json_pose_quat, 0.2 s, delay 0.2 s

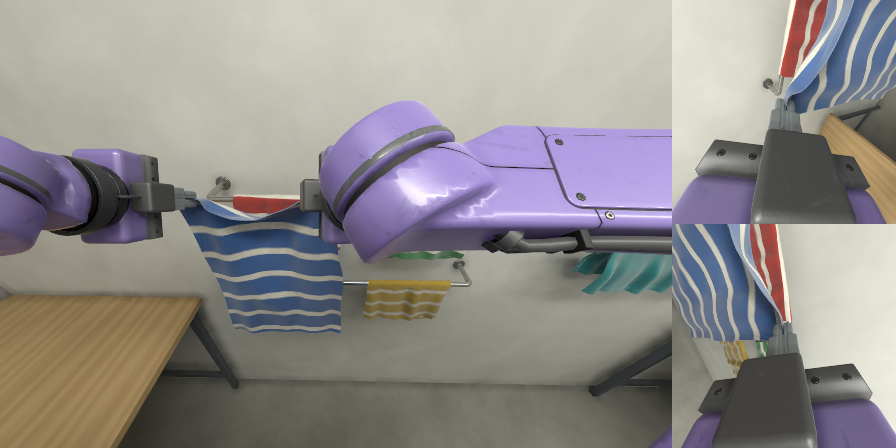R 431 -52 1403, 87 10 -48, 49 -9 86, 2. L 476 163 1398, 85 -16 -50, -49 9 -87, 2. Base. Head -10 35. Camera 137 -15 1564, 81 -14 -57, -17 -98 0
{"right": {"position": [0.431, -0.052, 1.403], "rotation": [0.309, 0.620, 0.598, 0.403], "gripper": 0.002}, "left": {"position": [0.476, 0.163, 1.398], "rotation": [0.319, -0.554, 0.665, -0.387], "gripper": 0.002}, "base": [0.000, 0.000, 0.000], "head": [-0.175, 0.612]}

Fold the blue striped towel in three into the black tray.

{"right": {"position": [0.430, -0.051, 1.403], "gripper": 0.005}, "left": {"gripper": 0.003}, "base": [0.013, 0.000, 0.055]}
